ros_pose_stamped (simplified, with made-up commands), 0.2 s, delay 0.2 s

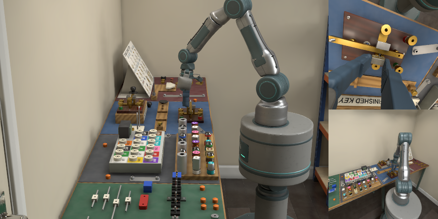R 400 -264 838, 6 14 -99, 17 97 15, 29. Base. Camera 793 2131 1626, -11 -94 -32, -99 12 -1
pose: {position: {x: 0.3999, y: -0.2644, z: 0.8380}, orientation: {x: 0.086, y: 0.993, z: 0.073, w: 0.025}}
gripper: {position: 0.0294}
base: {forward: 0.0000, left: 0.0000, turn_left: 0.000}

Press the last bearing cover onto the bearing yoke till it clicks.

pose: {position: {x: 0.3998, y: -0.2638, z: 0.8341}, orientation: {x: 0.087, y: 0.993, z: 0.073, w: 0.025}}
gripper: {position: 0.0004}
